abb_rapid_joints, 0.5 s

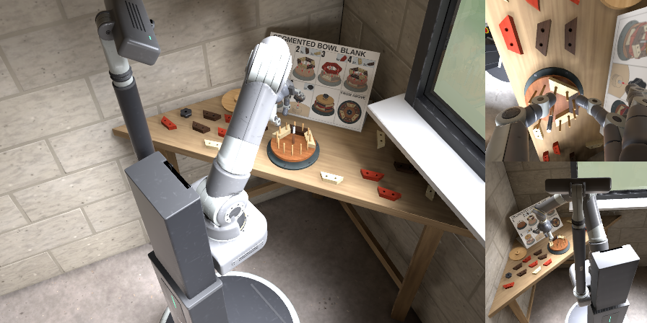R joints -1 27 41 108 -47 64 16, 503 263 122, 8 -8 -99, 92 38 4, 35, tips 0 -31 176, 30 110 168, 0 28 178, -30 115 165. Torso joints 741. Base. Camera -348 -732 1355, 37 55 -75, 79 -61 -6
MoveAbsJ [-0.6,26.6,41.1,107.6,-46.5,64.2,16.1], vmax, fine, tool0;
g_MoveTo 35.3;
Set_thumb [0.0,-30.7,175.8];
Set_index [30.3,110.3,168.0];
Set_middle [0.0,27.9,177.7];
Set_ring [-30.3,114.7,164.9];
Set_torso [741.4];
Set_base [0.0,0.0,0.0];

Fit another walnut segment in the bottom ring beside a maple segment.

MoveAbsJ [5.2,25.3,47.3,119.5,-27.9,43.7,26.4], vmax, fine, tool0;
g_MoveTo 35.6;
Set_thumb [0.0,-30.3,176.0];
Set_index [30.3,124.7,157.6];
Set_middle [0.0,27.8,177.7];
Set_ring [-30.3,123.7,157.8];
